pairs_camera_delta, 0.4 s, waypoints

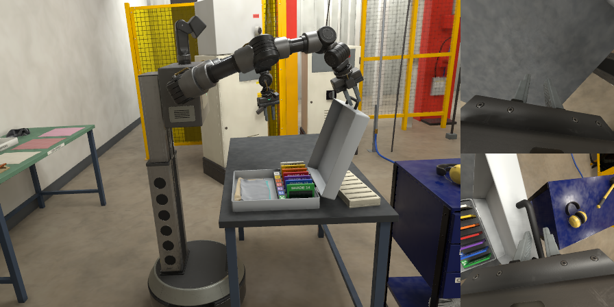R 503 -215 1422, 47 76 45, 88 -44 -18, 25. L 217 -192 1912, 14 94 31, -96 20 -17, 28. Base. Camera 662, -6 -95 -31

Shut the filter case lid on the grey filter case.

R: position x=+0 y=+0 z=+0 rotation rx=+0.0 ry=+0.0 rz=-0.1 grip=-7 | base forward=+0 left=+0 turn_left=+0.0
